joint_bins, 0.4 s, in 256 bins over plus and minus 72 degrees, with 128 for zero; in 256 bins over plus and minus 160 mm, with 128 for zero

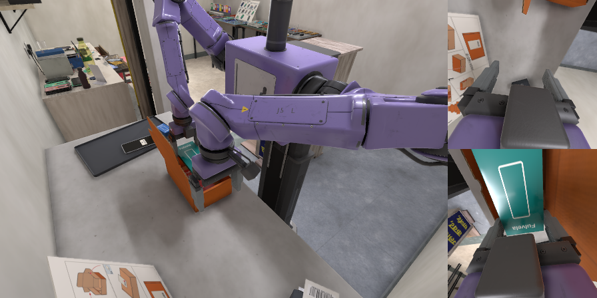R joints 143 11 32 134 -49 -38 -7, 335 -114 927, 0 -2 -100, 100 4 0, 83. L joints 140 60 48 126 -40 -97 -3, 403 234 1053, 0 2 -100, -100 -4 0, 94. Torso joints 781. Base. Camera 577 529 1465, -42 -66 -63, -84 54 0

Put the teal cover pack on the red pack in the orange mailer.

127 126 130 127 129 128 129 222 128 128 128 128 128 128 128 255 128 128 128 128
